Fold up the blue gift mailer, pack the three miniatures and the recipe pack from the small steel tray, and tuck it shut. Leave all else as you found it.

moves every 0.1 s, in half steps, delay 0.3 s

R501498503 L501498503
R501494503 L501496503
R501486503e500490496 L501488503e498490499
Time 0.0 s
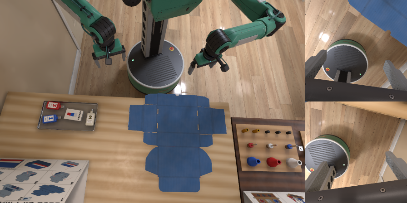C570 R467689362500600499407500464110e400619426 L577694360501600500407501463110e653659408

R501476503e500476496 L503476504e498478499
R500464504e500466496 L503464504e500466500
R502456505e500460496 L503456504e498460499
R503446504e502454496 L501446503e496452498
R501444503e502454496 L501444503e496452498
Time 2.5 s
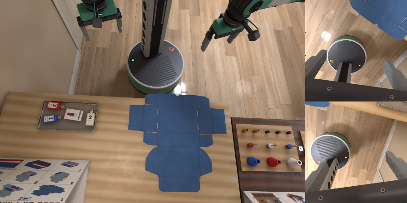C570 R467640362500600499407500464110e400570426 L577645360501600500407501463110e653611408

hold
hold
R500496504 B501499498
B509495489
B521488474
L497500496 B533480458
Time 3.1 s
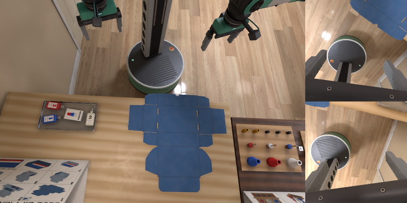C570 R467640362500600499407500464110e400569426 L577645360501600500407501463110e653610408

B541474447
B544472443
B541475447
B533480457
B520487472
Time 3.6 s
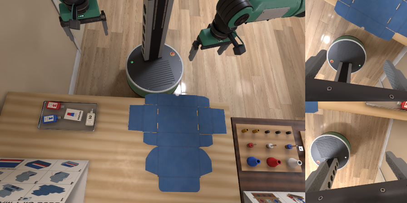C570 R451639357500600499403500475110e391569427 L560645343500600500403500474110e640610382

hold
hold
hold
hold
hold
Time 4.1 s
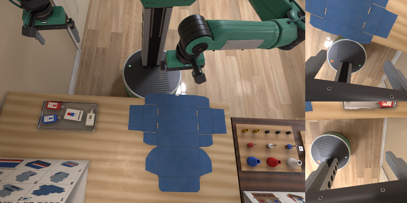C570 R430640353501600500401500487110e381569432 L536645324501600500401501487110e623609353

hold
hold
hold
hold
hold
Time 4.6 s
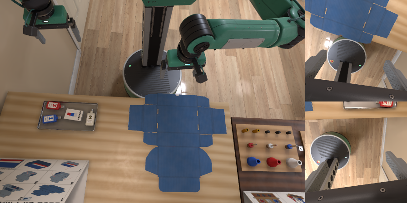C570 R430640352500600500401500487110e381569431 L536645324501600500401501487110e622609353

hold
L498500504502500501500
L495504509503498506500
L490508518508496514500e508512502
L483510527515494522500e516522504
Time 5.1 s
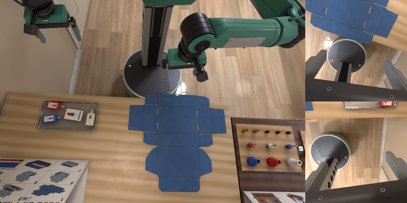C570 R431639353500600499401500487110e381569431 L537645325501600500401501487110e622609353

L474510534520492529500e520528504
L466510541527486538500e523542508
L460506544534482546500e532552513
L455492548540478552500e534556517
L457480549547472556500e540562522
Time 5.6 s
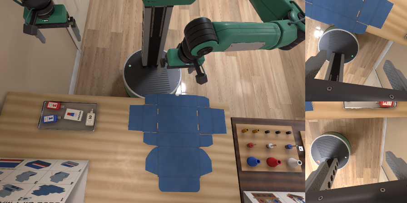C570 R431639353500600499401500487110e381569431 L532647330486598510402488482110e626614354

L459462546555466558500e548562529
L465446533563460560500e551568535
L478430515571454562500e550574541
L495422493578450561500e553578550
L514420467583446560500e553576557
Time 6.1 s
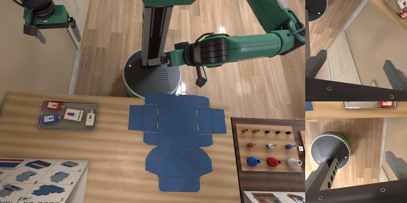C570 R431640353500600499401500487110e381569431 L521645341440572535423459451110e636628359

L536428442589444558500e552574563
L560442421595442555500e551570569
L583466404600442551500e551564574
L602498394602444547500e549560577
L615532392604444544500e545554580
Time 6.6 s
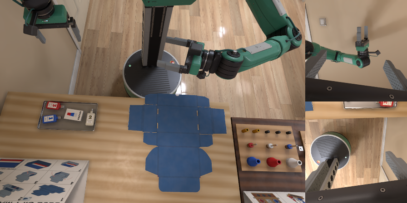C570 R431640353500600499401500487110e381569431 L521626336403504523477486404110e650646372

L624564400604446539500e541546582
L629596416603450537500e540538581
L628620438602452531500e538532580
L621636464597456526500e534524576
L611642489590458523500e531516572
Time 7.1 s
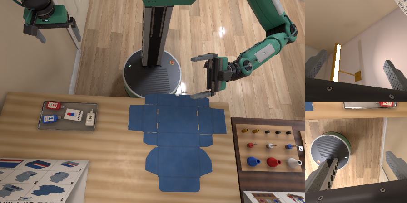C570 R431639353500600499401500487110e381569431 L546628309413473458513570430110e663659393

L601644512585462520500e528510566
L586636530578468516500e524504559
L573622542571472512500e520500550
L561606552561476509500e517498544
L548590554552480506500e516496536
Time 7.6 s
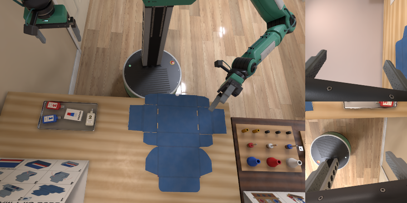C570 R431639353500600499401500487110e381569431 L577663301441512420504599512110e673664412

L536570550543486505500e512494527
L527550542532490504500e507496520
L518532530522492501500e504500514
L509516516512496500500
L503506506
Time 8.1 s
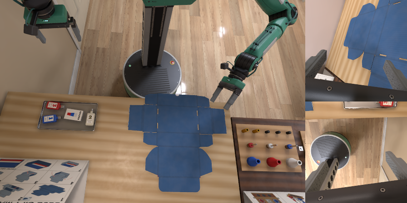C570 R431639353500600499401500487110e381569431 L592690313455549426488579560110e677664424

hold
L501498503500500500500
hold
R500500504 L500498500500500500494
R497506505 L502500492504500497500
